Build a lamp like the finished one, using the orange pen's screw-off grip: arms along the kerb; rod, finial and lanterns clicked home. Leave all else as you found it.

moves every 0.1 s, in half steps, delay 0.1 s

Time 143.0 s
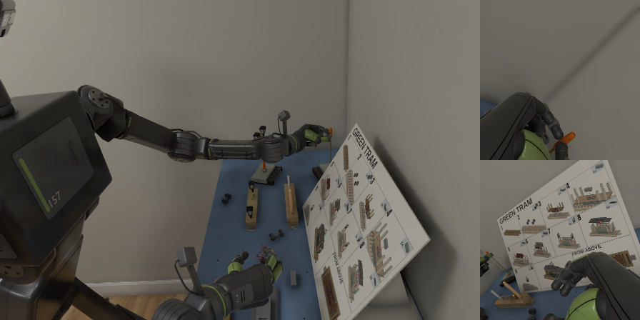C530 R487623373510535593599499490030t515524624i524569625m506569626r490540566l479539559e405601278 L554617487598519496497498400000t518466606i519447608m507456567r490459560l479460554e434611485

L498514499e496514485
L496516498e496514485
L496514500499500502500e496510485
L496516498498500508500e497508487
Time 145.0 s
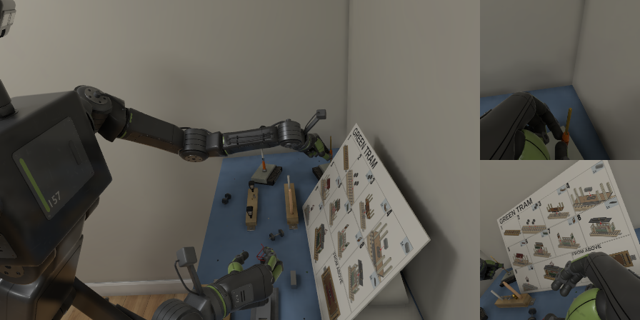C530 R487623373510536593599499490030t515524624i524569625m506569626r490540566l479539559e405601278 L552638487560580495496497400000t518465606i519447608m507457568r490459561l478460555e445606476

L498516499501500525500
L498518499500500522500
L498516499500500518500
L498514499502500510500
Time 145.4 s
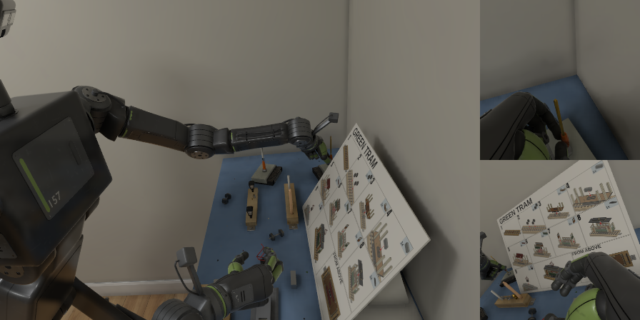C530 R487623373510535593599499490030t515524624i524569625m506569626r490540566l479539559e405601278 L552642487545589495497496400000t517465606i519447608m507457568r490459561l478460555e451601472

L498514499500500504500
L498512499
L498508499
L498504499
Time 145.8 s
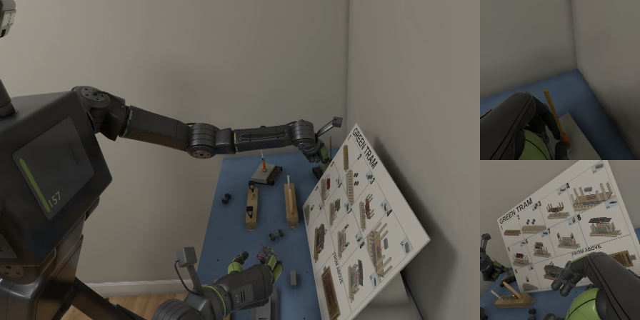C530 R487623373510535593599499490030t515524624i524569625m506569626r490540566l479539559e405601278 L552646487542591495497496400000t517465606i519447608m507457568r490459561l478460555e453600469

hold
hold
L500498500
L503498499t500499500i500501500
L504498497t500501500i500499500
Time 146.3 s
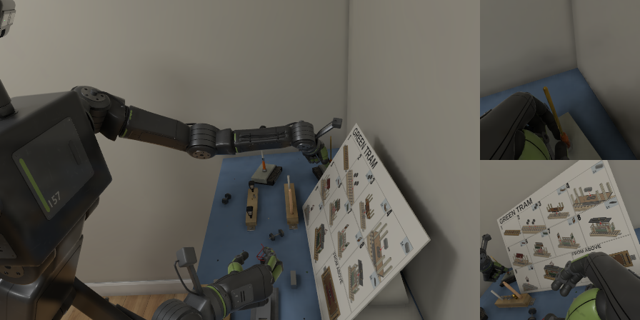C530 R487623373510535593599499490030t515524624i524569625m506569626r490540566l479539559e405601278 L552646487542591495497496400000t517465606i519447608m507457568r490459561l478460555e453600469

L505498498t500504501i499497500
L505498498t500506501i499495500
L503498499t500511501i498486500m500500502r500500502l500500502
L498504499502500501500t500507500m500501503l501501503
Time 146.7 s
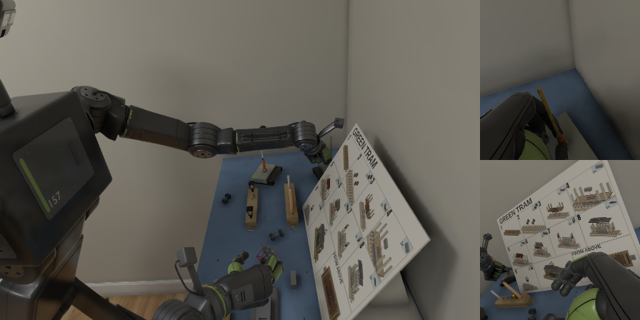C530 R488624373510536593599499490030t515524624i524569625m506569626r490540566l479539559e405601278 L553647487542591495497496400003t517468607i519444608m507456568r490459561l478460555e455599468

L497512501503500504500t500502499i499493499m500500505r500500503
L497514501502500505500i500499500l501501502
L496514498r500500502l500500502
L496508498t500499500r500500502
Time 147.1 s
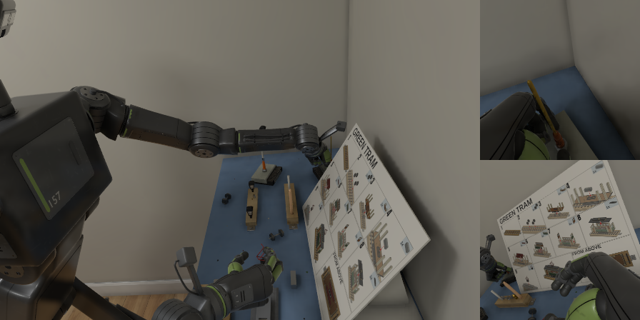C530 R487623373510535593599499490030t515524624i524569625m506569626r490540566l479539559e405601278 L554649487540592496497497400014t517474607i517433608m507457573r490459564l479461558e456597466

Lm500500501
L497496501500500500500
hold
hold
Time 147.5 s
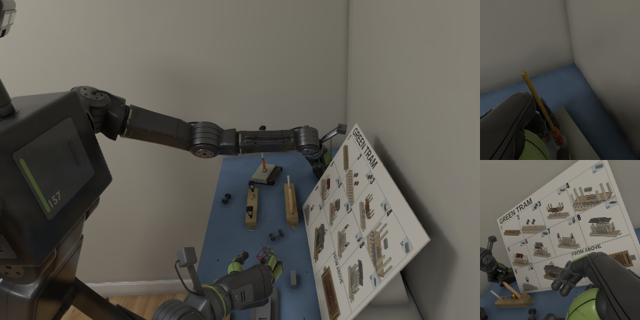C530 R487623373510535593599499490030t515524624i524569625m506569626r490540566l479539559e405601278 L553651487539592496497497400013t517473607i517433608m507457574r490459566l478461560e456597465

L496498498504500500500t500495500i500505500
L498500499509500500500
L498500499509500500500i501505500
L498498499507500499500t500499500i501506500
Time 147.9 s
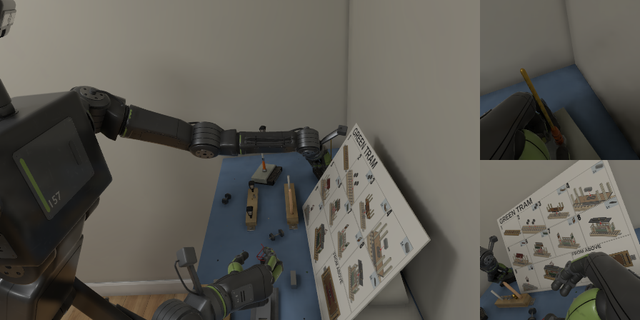C530 R487623373510535593599499490030t515524624i524569625m506569626r490540566l479539559e405601278 L554651487539592499497500400008t517470607i518437608m507457574r490459566l478461560e457597464

Lt501503500
Lt500503500i500506500
Lt500500499i500501499
L496498498t500496498i500503497m500500498r500500499l501500499
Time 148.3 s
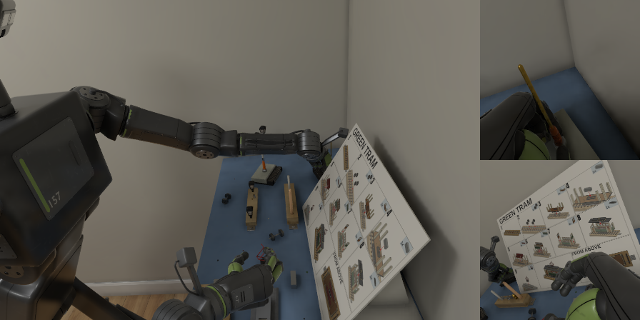C530 R487623373510535593599499490030t515524624i524569625m506569626r490540566l479539559e405601278 L554651487539592502497504400006t518471607i518442609m507457574r490459566l478461560e457597463

Lt501493497i501504496m500500497r500500497l501500497
Li501505497m500500497
Lt500494498i501507497m500500497r500500497
Lm500500497r500500497l501500497
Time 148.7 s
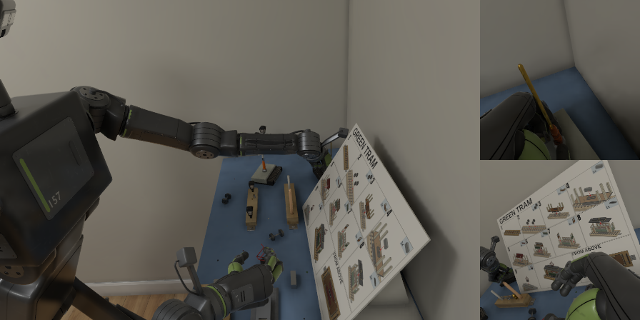C530 R487623373510535593599499490030t515524624i524569625m506569626r490540566l479539559e405601278 L554651487539592502497504400004t518468606i518441608m507457572r490459563l479461557e457597463

Lm500500497
Lm500500497r500500497
L496500498500504500500m500500497r500499497l500500498
L496500494500508500500
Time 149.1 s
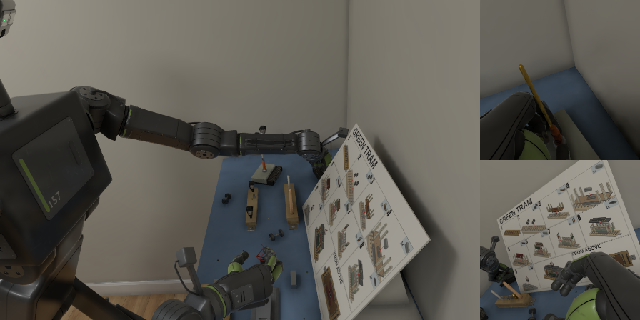C530 R487623373510535593599499490030t515524624i524569625m506569626r490540566l479539559e405601278 L554651487539592502497504400004t518468607i518441608m507456568r490460560l479461555e457597463

L496500489500516500500t499495497m500500497r500499497l500499498
L496500482500524500500e480518526
L496500476500530500500e479516530
L497500470500534500500m500499498r500499499l500499499
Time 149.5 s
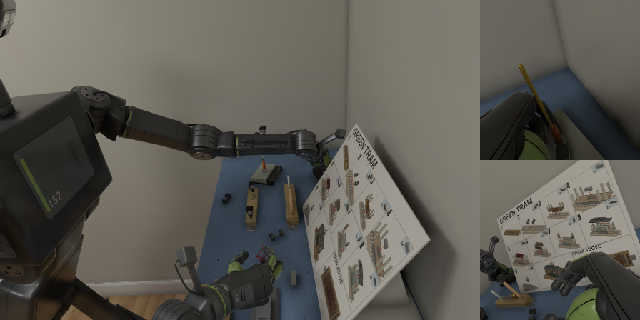C530 R487623373510536593599499490030t515524624i524569625m506569626r490540566l479539559e405601278 L553651486539592498486504401004t518467607i518441608m507456565r490459557l479460552e454600467

L497500465500536500500t500497498
L498500468500536500500m500499499r499499499l500499499
L499500470498534499500
L498500472498534499500t499497498
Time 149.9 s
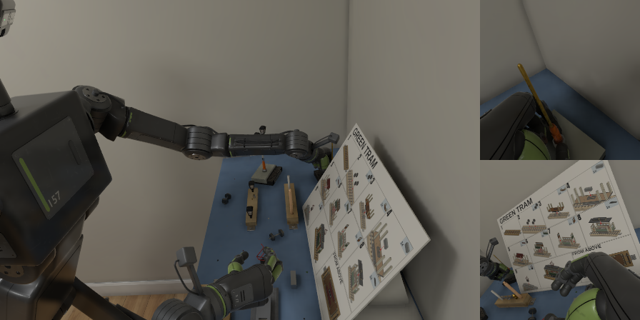C530 R487623373510536593599499490030t515524624i524569625m506569626r490540566l479539559e405601278 L553651480537592489461504408004t518467606i518440609m507455563r490458556l478459551e449603474

L498500472500536500500r500499500
L499500470500536500500
L497500470500534500500
L497500474500532500500
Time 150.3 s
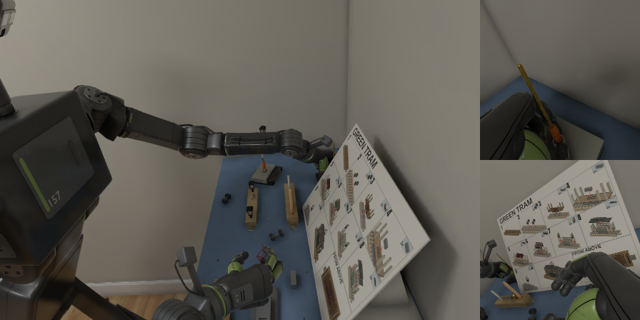C530 R487623373510536593599499490030t515524624i524569625m506569626r490540566l479539559e405601278 L553651474533592479439504421004t518467606i518440609m507455563r490457556l478459551e445604478

L498500477498526499500
L497500483498518499500
L497500487500510500500
hold
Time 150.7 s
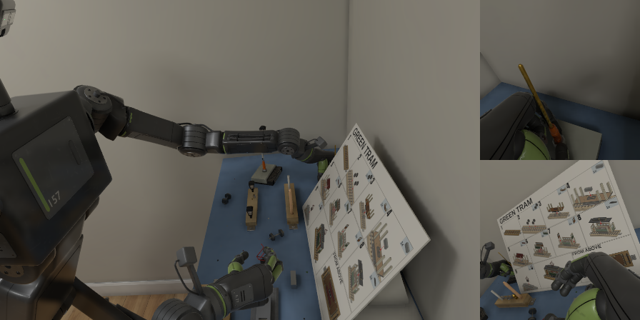C530 R487623373510536593599499490030t515524624i524569625m506569626r490540566l479539559e405601278 L553651470529592473425504434004t518467606i518440609m507455563r490457556l478459551e444604481

L497500492500502500500
L498500495
hold
hold
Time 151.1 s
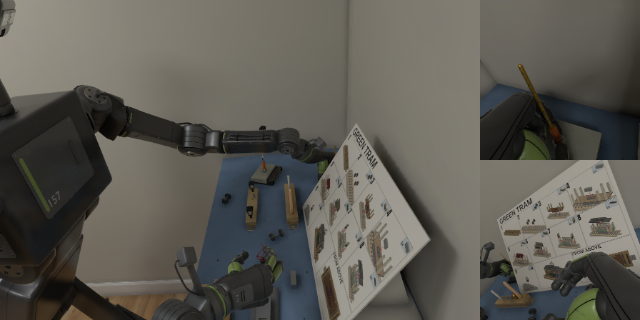C530 R487623373510535593599499490030t515524624i524569625m506569626r490540566l479539559e405601278 L553651469528592472424504435004t518467606i518440609m507455563r490457556l478459551e444604481

Lt500498499i501504498
L498498499t500499500i500501500
L499492502t500502500i500498500
L498480504t500505501i499495500
L498460504t500507501i499492499m500501503r500501502l500501501
L497442501t500504500m500501506r500500504l501503503
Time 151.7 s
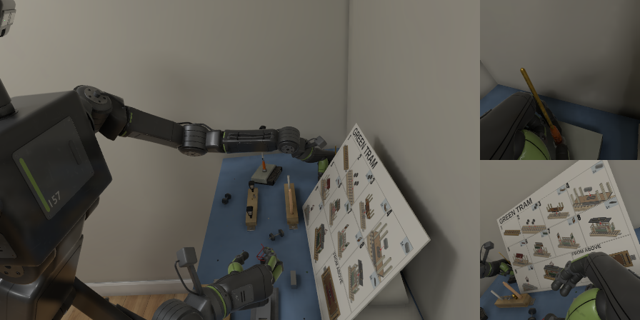C530 R488624373510535593599500490030t515524624i524569625m506569626r490540566l479539559e405601278 L553649470528592472424504436007t518469606i518439609m507455563r490457556l478459551e444604481

L498430499i500497499r500501504l501502505e507476517
L498426499m500500506r500503504
L500440500503500504500m499500506r500503504
L498454499506500505500r500501504l500500502
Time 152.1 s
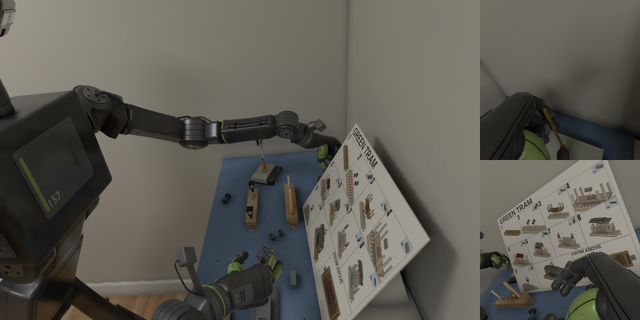C530 R487623373510535593599499490030t515524624i524569625m506569626r490540566l479539559e405601278 L553636470529592473424504435013t518473607i517433608m507456569r490458561l479461555e445599485

L499456497513500511500r500499503
L498448499517500515500m500500501r500500502l500500502
L499444497521500517500r500500502
L497442496522500518500l501500502
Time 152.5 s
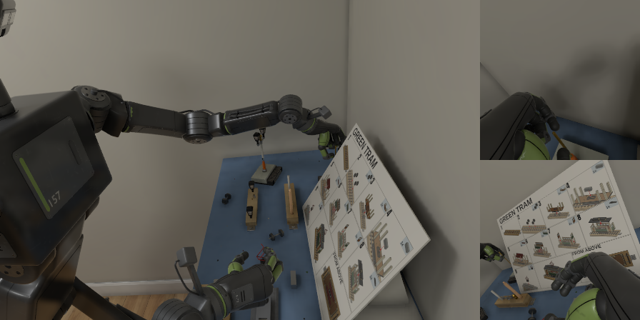C530 R487624373510536593599499490030t515524624i524569625m506569626r490540566l479539559e405601278 L553626470521596481424504436013t518473606i517433607m506457574r490459565l478461557e450594484

L496450498517500515500
L496462498511500510500
L491468500506506505500
L482472500504510502500
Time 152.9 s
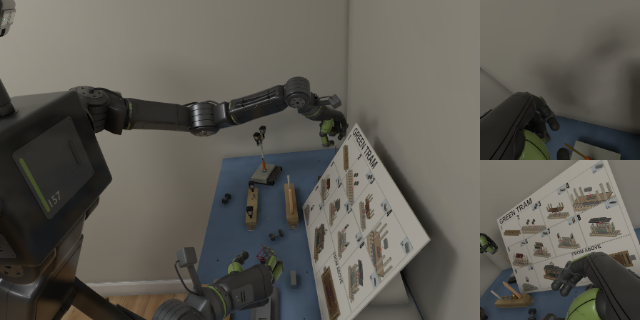C530 R487623373510535593599499490030t515524624i524569625m506569626r490540566l479539559e405601278 L553616470510599493423504436013t518473606i517433607m506457574r490460566l479461559e456587480

L476482499500510500500
L475494496500510500500
L483498498
hold
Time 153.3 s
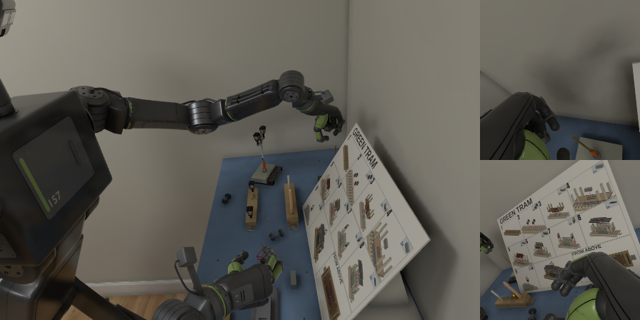C530 R487623373510535593599499490030t515524624i524569625m506569626r490540566l479539559e405601278 L548612470509599494419504442013t518473606i517433607m506457574r490460566l479461559e453587484

hold
L498496499
hold
hold
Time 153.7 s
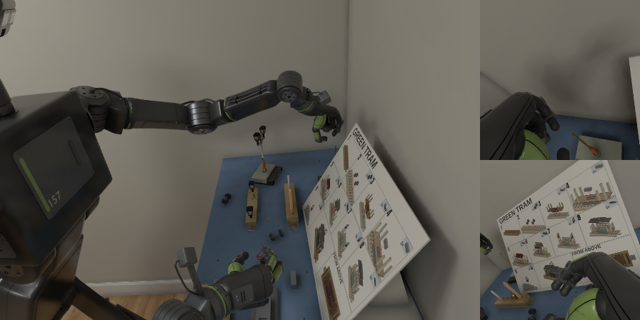C530 R488624373510536593599499490030t515524624i524569625m506569626r490540566l479539559e405601278 L548612470509599494418504443013t518473606i517433607m506457574r490460566l479461559e453587484

Lt500500501i500499502
Lt500506509i498492511
Lt500520517i497477517
Lt499531516i498469514
Lt500530508i500475506
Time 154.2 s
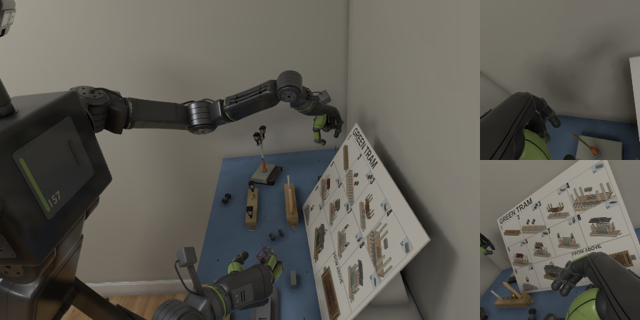C530 R487623373510535593599499490030t515524624i524569625m506569626r490540566l479539559e405601278 L548612470509599494418504443034t518485620i515416623m506457574r490460566l479461559e453587484

Lt498520500i501486499
Lt498510498i501494498
hold
hold
